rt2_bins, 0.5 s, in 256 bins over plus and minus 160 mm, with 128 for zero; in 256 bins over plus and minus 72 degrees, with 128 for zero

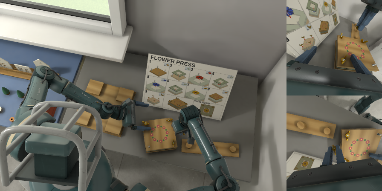R 468 -173 97, -1 0 -100, -83 56 0, 12. L 444 8 60, 55 -69 -47, -77 -64 3, 110. Base. Camera 24 -275 1358, 35 25 -90, 59 -81 0

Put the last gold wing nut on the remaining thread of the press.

0 80 152 128 128 128 228 234 128 128 128 128 128 128 1 128 128 128
